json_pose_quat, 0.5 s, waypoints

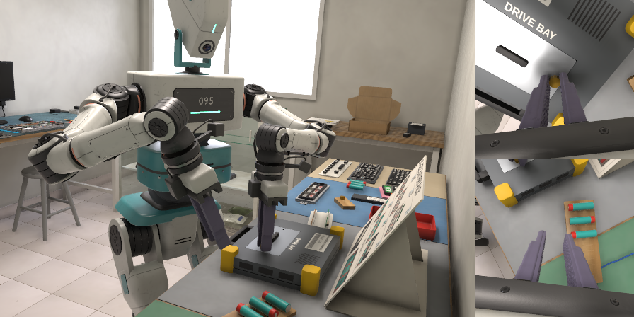R 541 -216 150, 5 42 -91, 99 -12 0, 28. L 459 -21 59, 0 0 -100, 93 -36 0, 17. Base. Camera 1172 -663 492, -77 59 -23, 60 80 5
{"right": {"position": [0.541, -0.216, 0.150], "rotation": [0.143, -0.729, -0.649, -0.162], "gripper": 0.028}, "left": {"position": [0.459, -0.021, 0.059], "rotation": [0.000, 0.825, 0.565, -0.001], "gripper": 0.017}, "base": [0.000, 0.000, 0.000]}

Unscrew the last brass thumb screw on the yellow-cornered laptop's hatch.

{"left": {"position": [0.460, -0.021, 0.059], "rotation": [0.000, 0.681, 0.733, -0.001], "gripper": 0.028}}
